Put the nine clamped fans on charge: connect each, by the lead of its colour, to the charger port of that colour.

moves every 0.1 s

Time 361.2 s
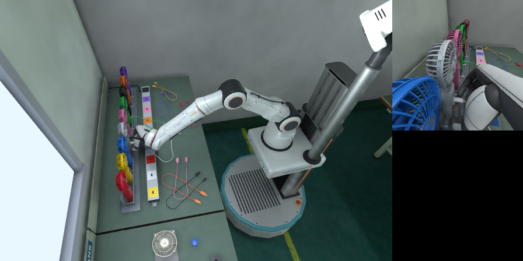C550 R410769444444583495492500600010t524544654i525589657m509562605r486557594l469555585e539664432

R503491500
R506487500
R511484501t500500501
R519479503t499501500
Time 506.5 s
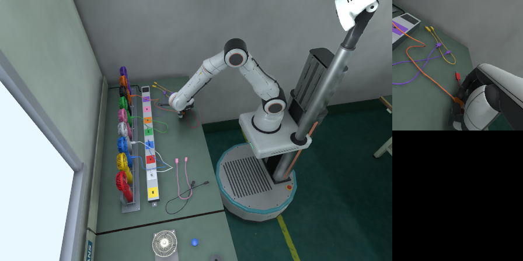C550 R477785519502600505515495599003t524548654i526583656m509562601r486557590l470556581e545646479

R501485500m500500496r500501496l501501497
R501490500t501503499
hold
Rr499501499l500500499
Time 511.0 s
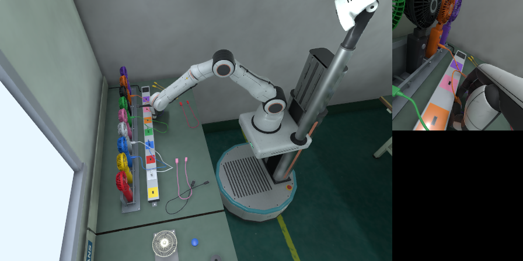C550 R430782515484599503487495599004t524547654i526584656m509562597r486558586l469557578e532659478

R501499500
hold
hold
R501500500t500506500i500495500m500500509r500499508l501499507
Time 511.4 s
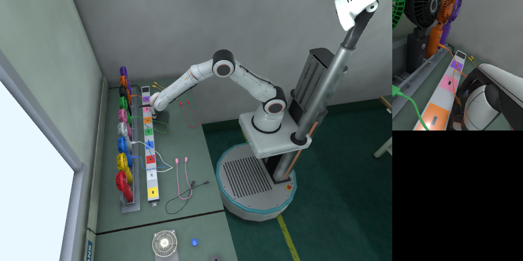C550 R430782515484599503487495599006t524547654i526585657m509562597r486558586l469557578e532659478

hold
Rt500501500i500499500
Rt501505498i501495497m500501500r500500499l501500500
Rt502511495i502490494m500500495r500500496l500500496
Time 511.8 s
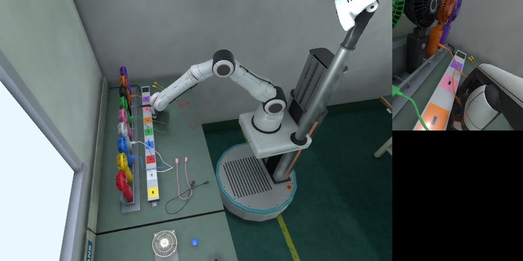C550 R430783515484599503487495599003t524549655i525583657m509562605r486558594l470556584e532659478

Rt502515493i503486492r500500496l501500496
Rm500500495r500500496l501501496
Rt502515493i502487494m500500495r500500496l501501496
Rr500501496
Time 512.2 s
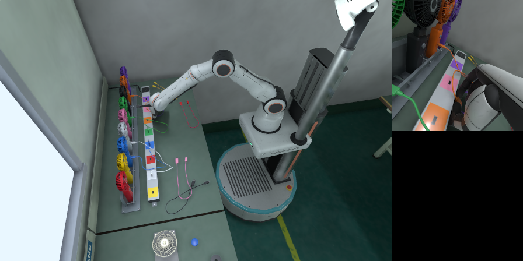C550 R430783515484599503487495599001t524550654i526582656m509562599r486557589l470556580e532659478

Rm500500496r500501496l500501497
Rm500500496r500501496l500501497
Rt501508497i501493497m500500499r500500499l500500499
Rt501500500i500499500m500500502r500499502l500499502
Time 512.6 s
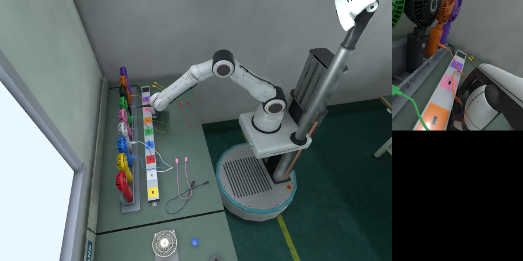C550 R430783515484599503487495599001t524550655i526582656m509562594r486558584l470558575e532659478

Rt500499500i500501500
Rt500498500i500502500r500500502
Rt500498499i500502499l501500500
Rt500498499i500502499
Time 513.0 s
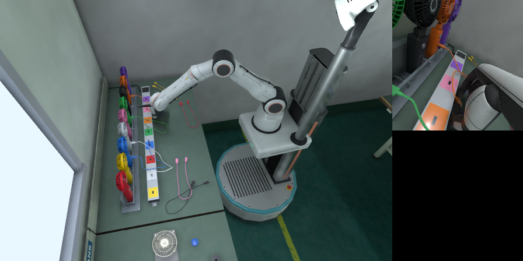C550 R430783515484599503487495599005t523547655i526584656m509562596r486557587l469557578e532659478

Rt500498500
hold
Rt501500500i500501500m500500504r500500503l500500502
R501500500i500501501m500500506l500499505
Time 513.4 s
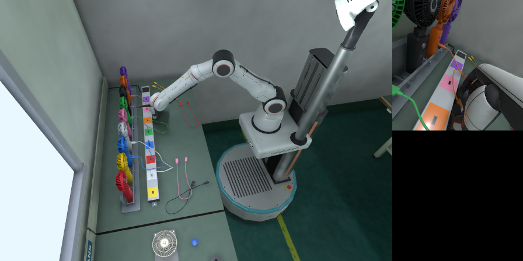C550 R430783515484599503487495599007t524546655i526586656m509562597r486557587l470557578e532659478

R502501500m500500507l500499505
R503502500m500500503r500500503
R503502500m499500503r500500503l501500502
hold
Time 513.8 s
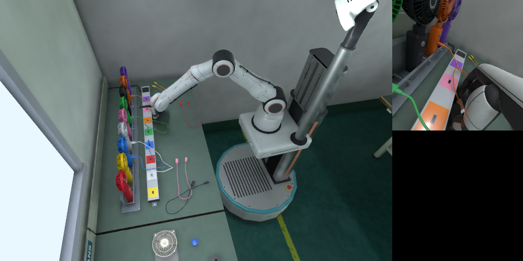C550 R431784515484599503487495599007t524546654i526587657m509562603r486557591l470556583e532659479

Rr499500502
Rt500503500i500497500m500500501l500500501
Rt500505500i500495500
Ri500495500r500500501
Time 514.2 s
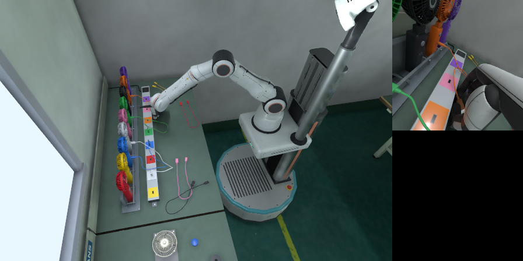C550 R431784515484599503487495599003t524549654i526585657m509561605r486557593l470556584e532659479

Rt500503500i500495500
R501500500t500501499i500497498
Rt501506497i501493496m500501497r500501496l501500497
Rt501511494i502489493m500500495r500500496l501501496
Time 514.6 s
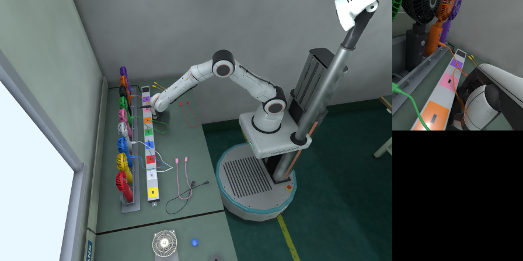C550 R431784515484599503487495599000t525551654i526581656m509561604r486557593l470556584e532659479

Rt501512494i502489494r500500496
Rt501512495i502489495m500500495r500500496l501501496
Rt502510497i502491497m500500496r500500496
Rt501506499i501495499m500500496r500501496l501501497
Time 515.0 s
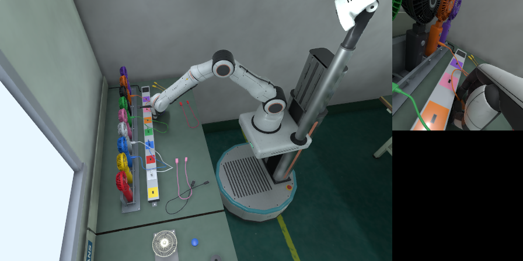C550 R431784515484599503487495599000t524554653i527578654m509562597r486557587l470557579e532659478

Rt501505499i501496499m500500496r500501496l500501497
Rm500500496r500501496l500501497
Ri500495498m500500496r500501496l500501497
Rm500500497
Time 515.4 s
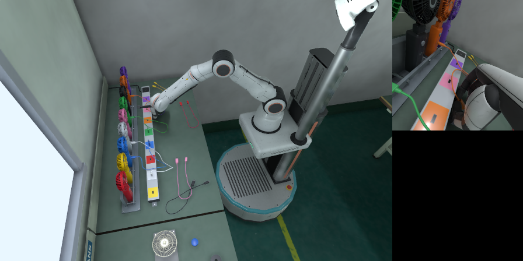C550 R431784515484599503487495599000t524553654i527578655m509562593r486558583l470558575e532659478

Rt501504498i500497499m500500501r500500501l501499501
Rt500500499i500502500m500501506r500499503l500500504
Rt500497500i499505501m500500507r500499508l500498505
Rt500497501i499505501m500500512l500499504
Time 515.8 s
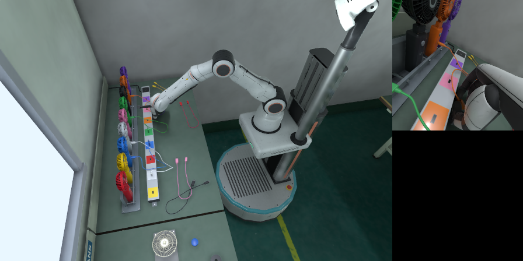C550 R431784515484599503487495599000t524552654i526581656m509562597r486558586l469558578e532659479

Rt500497501i499504501l500499503
R501498500500501500500i500501500r499500503l500500502
R502498500499503496500r499500503l500500502
R503499500498506492500r500500503l501500502
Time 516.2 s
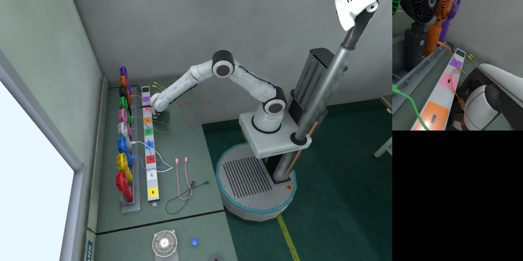C550 R431784515487599503489495599003t524549655i525585657m509561605r486557591l469557581e531660479

R504500500498506491500t500501500i500499500r500500503l501500502
R504500499498505491500t500501500
R504499499498505491500l500499502
R503500499498505492500
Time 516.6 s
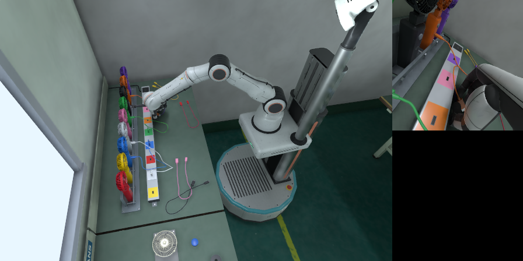C550 R434784515500600501497499600002t524550655i525584657m509561605r486557594l469556584e528666479

R502500500l501499501
hold
R501498500500500500500
Rt500502500i500497500
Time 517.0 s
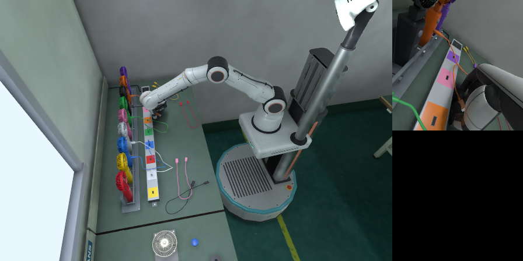C550 R434784515504600500500500600002t524550655i525584657m509561605r486557594l470555585e526668479

Rt500505500i500495500
Ri501495500
Rt500499500i500498500
Rt500501498i500497498m500500499r500500499l500500499
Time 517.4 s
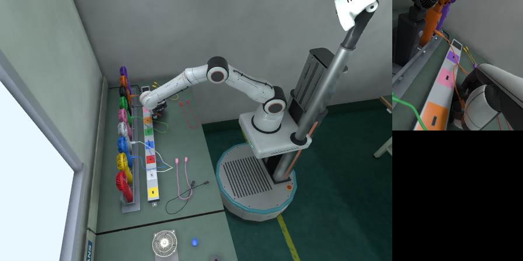C550 R434784515504600500500500600000t524553655i526581658m509561605r486557594l470555585e526668479

Rt501505497i501495497m500500496r500500496l500500497
Rt501508496i501493496m500499495l501500496
Rm500500495r500500496l501501496
Rt501508497i501493497m500500495r500500496l501501496
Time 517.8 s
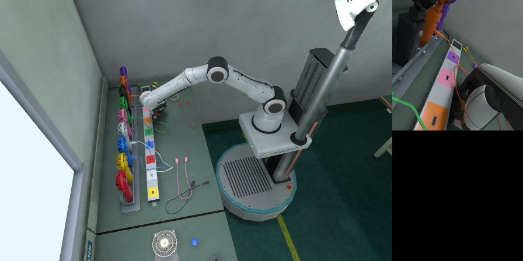C550 R434784515504600500500500600000t525553654i526579656m509561600r486557590l470556581e526668479

Rm500500495r500500496
Rt501506497i501495498m500500496r500501496l501501497
Rt500504498i500497499l500500498
Rt500501500i500499500m500500501r500500501l500500501
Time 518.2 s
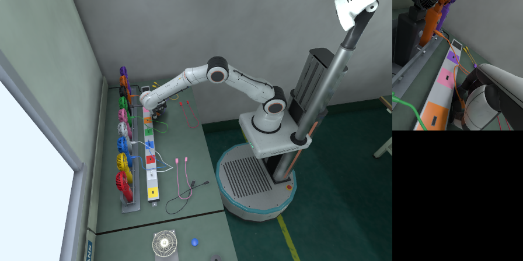C550 R434784515504600500500500600000t525553654i526579656m509561595r486558586l470557577e526668479

Rt500499500i500501500m500500503
Rt500499500
Rt500498499i500502499r500500501
Rt500498499i500502499
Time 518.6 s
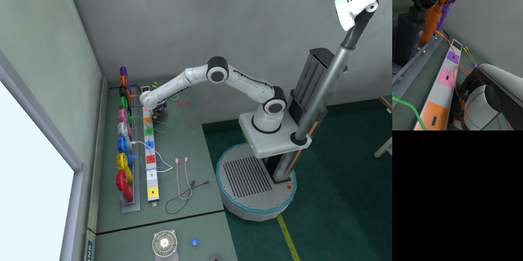C550 R434784515504600500500500600000t524551655i526581656m509561598r486557588l470557578e526668479

Rt500494500i499506500m500500501r500500501l500500501
Rt500492501i499509501m500500503r500500503l500500502
Rl500500502
Rm499500503r500500503l500500502
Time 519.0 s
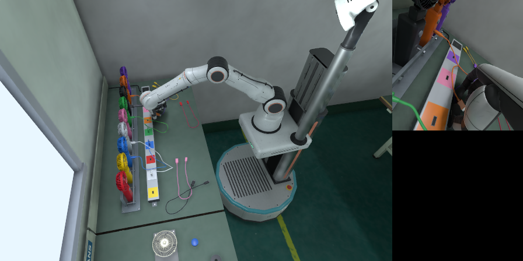C550 R434784515504600500500500600010t524544655i525589656m509561600r486557590l469557580e526668479

Rt500499500m499501505r500500503l500500502
Rl500500502
Rl501500502
hold
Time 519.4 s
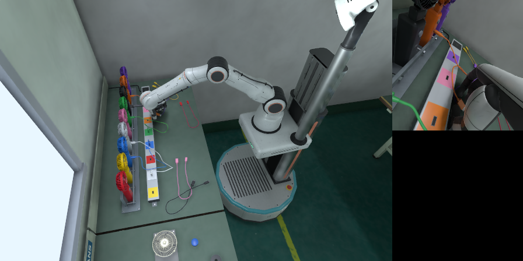C550 R434784515504600500500500600013t524543655i525591657m509562605r486557593l469557582e526668479

R502499500r499500501l501499501
R505498500l500499501
R508497499l500499501
R506497499
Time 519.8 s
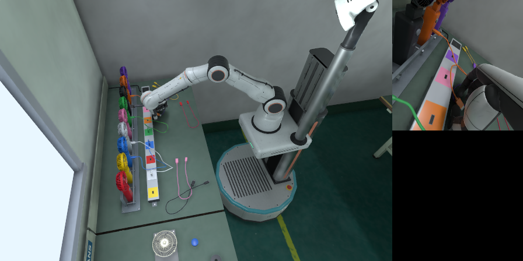C550 R436784515504600500500500600013t524543655i525591657m509562605r486557594l469556584e527666479

hold
hold
R501500500506502501500t500503500i500497500
R501500499512503503500t500502499i500498499r500500499
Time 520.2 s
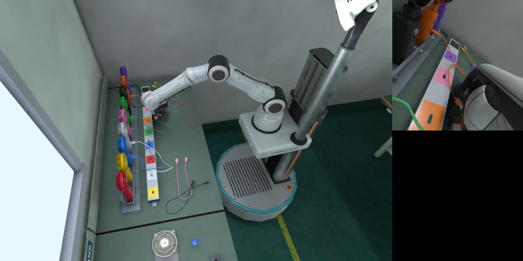C550 R436784515504600503501497600012t524543655i525590657m509562605r486557594l469555584e527667478

R501501497513503503500t500504498i500496498m500500497r500501496l501501497
R501501498513504503500t500499500i500499500m500500501r501500500l501500500
R501502499513504504500t500501500i500498500m500500499r500500499l501500500
R501502499513503503500t500503499i500496499m500500496r500501496l500500497
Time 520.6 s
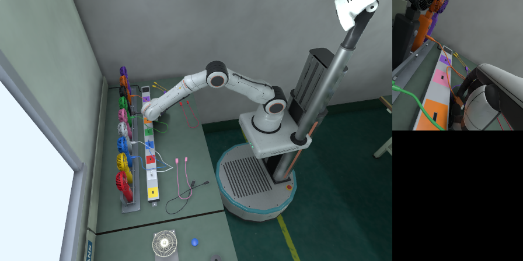C550 R436785515499597523507478597009t524545654i525588656m509562604r486557593l470556583e525671472

R501500499508502502500t500500501i500499500m500500501r500500501l500500501
Rt500500501
Rt500503501i500497501
hold
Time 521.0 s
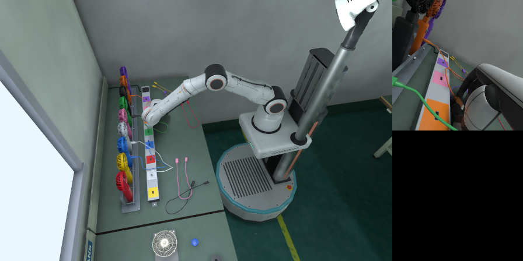C550 R436784515497596529509471595006t524547655i525587656m509561605r486557594l470556584e524673471

Rt500505500i500495500
Rt501500500i500499500
Rt501501499i501498499m500501499r500500499l500500499
Rt501503498i501495497m500500496r500500496l500500496
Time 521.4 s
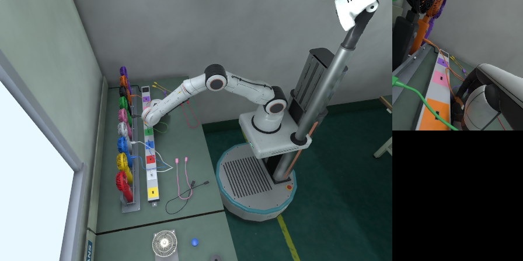C550 R436784515497596529509471595003t524549655i525584657m509561605r486557594l470556584e524673471

Rt501504498m500500495l501501496
Rt501505498i501495498m500500495r500500496l501501496
Rm500500495r500500496l501501496
Rm500500496r500500496
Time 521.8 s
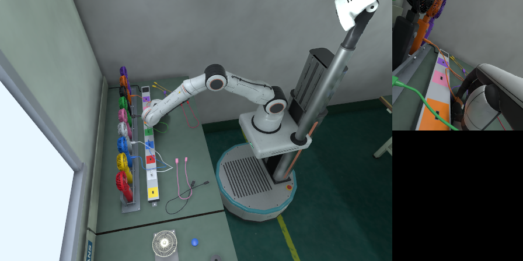C550 R436785515497596529509471595002t524549654i526583656m509562598r486557588l470557579e524673471

Rm500500496r500501496l500501497
R501498501m500500496r500501496l500501497
R501493501m500500496r499501496l500501497
R500491501499498501500m500500496r499501496l500501497
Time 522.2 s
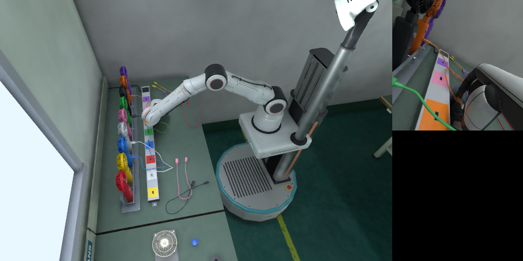C550 R436784516498596529509471595002t524549654i526583656m509562593r486558583l470558575e524672471

R497493501497493503500
R495496502495490504500m500502498r500502498l500501498
R494496502494489505500
R494496501494489505500
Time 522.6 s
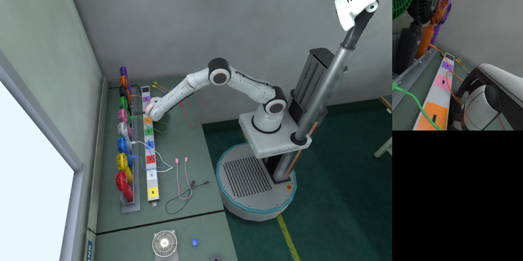C550 R433782516489597522498478597003t524549654i526583656m509563590r486559580l469559572e528665473

R494497501494489504500m500501499r499502499
R496499501495491503500
R498501500
R500503500
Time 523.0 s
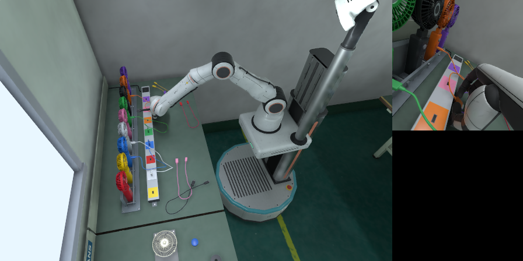C550 R431782516483598514487484598003t524550654i526583656m509564589r485561580l469559572e531660476

R499503499500500501500
R500502500
hold
hold
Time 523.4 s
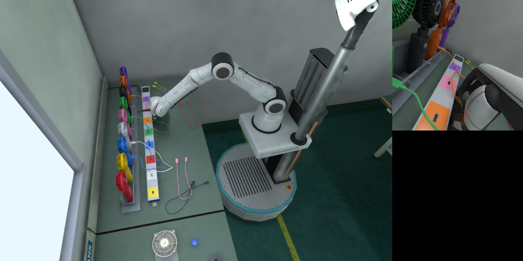C550 R430783516483597514487484598003t524550654i526583656m509564589r485561580l469559572e531661476

Rt502508497i501492496m500499501r500500501l501500501
R502500500t502513495i502487494
R503496500t502514494i502487493
R505492501i502487494r500501499
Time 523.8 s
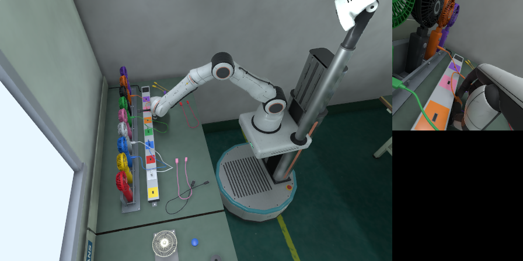C550 R431783516483598514487484598002t524550654i526582656m509563590r486561581l469559573e531660476

R507485501t503514494m500501499l500500499
R508481501
R507477499499500503500
R505478496498499507500
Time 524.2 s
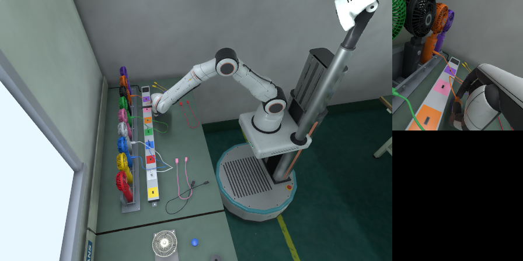C550 R434775516481597513487484598002t524550654i526582656m509564589r486561580l468559572e536654476

R502480494497498512500
R500485492496498515500
R499488491496498516500
R497489489496497516500
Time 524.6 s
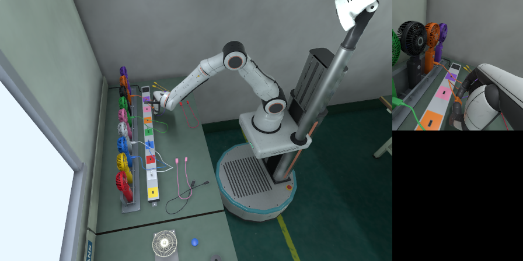C550 R432768512460592507487487598002t524550654i526582656m509564589r486561580l468559572e544647476

R496491489496497516500
R495492489496498515500
R495495489496498514500
R495496490496498513500
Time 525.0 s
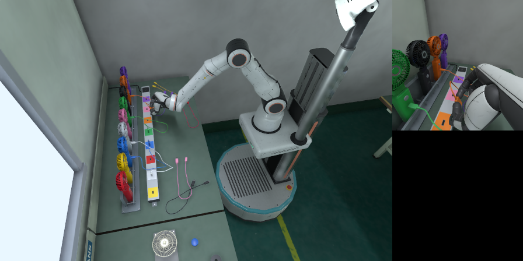C550 R429764507441581500486489599002t524550654i526582656m509564589r486561580l468559572e547644475

R495498490496498513500
R495498491497498513500
R494500491497498513500
R494503491496498513500
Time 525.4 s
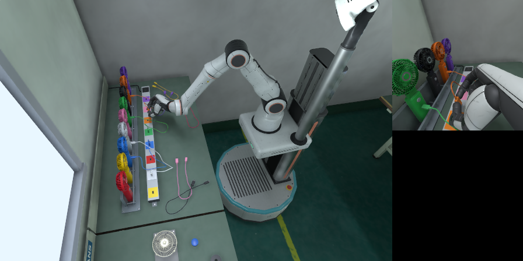C550 R426763503428570495485492599002t524550654i526582656m509564589r486561580l468559572e545646475

R494505492497498511500
R495506494498498510500
R496510495498499507500
R496512496498499504500
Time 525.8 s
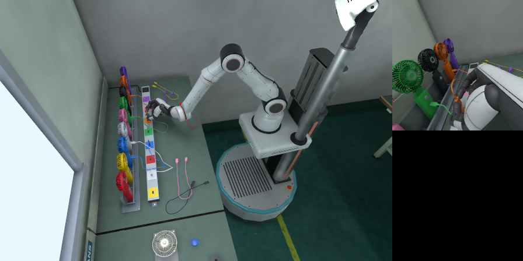C550 R422766499418557490484494598002t524550654i526582656m509564589r486561580l468559572e540650475

R498507498
R500502500
hold
hold
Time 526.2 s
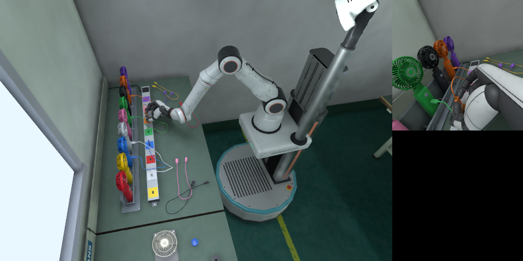C550 R421768498418556489483494598002t524550654i526582656m509564589r486561580l468559572e538652475

R501505501499499502500t503516493i503486493
R502511502497497504500t503517492i503485492
R502511502t503518492i503484492
R502506501499499502500t502517492i502483491
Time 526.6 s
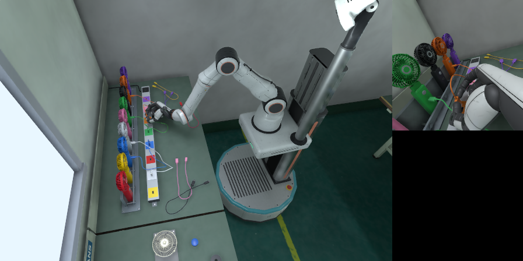C550 R421772499416552485481496598001t524551654i528582656m509564589r486561580l468559572e536655476

R502504500
R503504500
R500502499
R499501498
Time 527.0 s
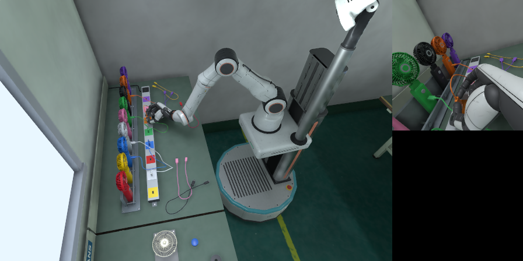C550 R421773498416551485481496598002t523551654i526582656m509564589r486561580l468559572e535656476

R499502500
R500502502
R502502501
R504502500
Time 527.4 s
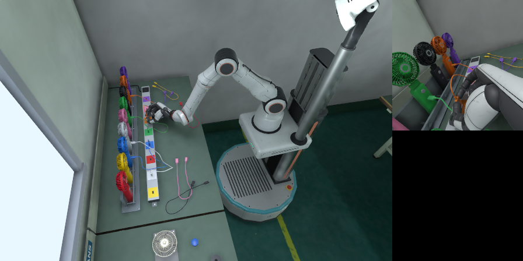C550 R421773499416552485481496598002t524551654i526582656m509564589r486561580l468559572e535656476

R503502499
R501502498
R499503498
R499503500
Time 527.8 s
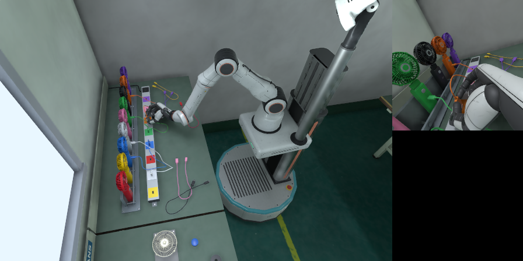C550 R421773498415551485481496598002t524551654i526582656m509564589r486561580l468559572e535656476

R500503501
R501504502
R501504501
R501505500
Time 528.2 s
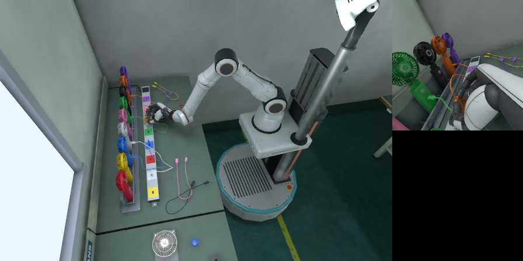C550 R421774499416551485480496598002t525550654i526582656m509564589r486561580l468559572e535656476

R501505499
hold
hold
R501502500
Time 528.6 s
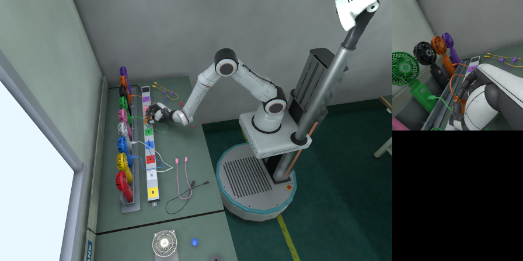C550 R421774498416551485481496598002t524551654i526582656m509564589r486561580l468559572e535656476

R501500500
R501500499
R501500498
hold
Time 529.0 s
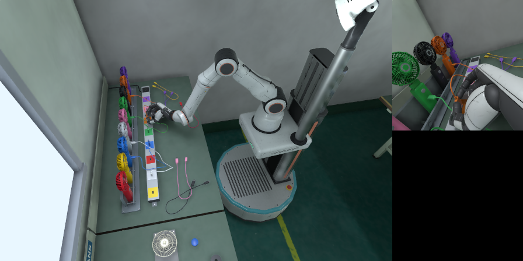C550 R421773498416552485481496598002t524551654i526582656m509564589r486561580l468559572e535656476

R501501498
R501502499
R502502500
R501503500
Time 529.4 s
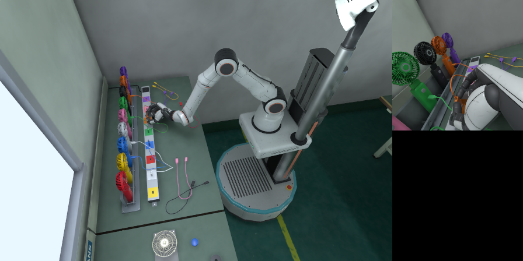C550 R422773498415551485481496598002t524551654i526582656m509564589r486561580l468559572e535656476

hold
R501504499
R501505499
hold
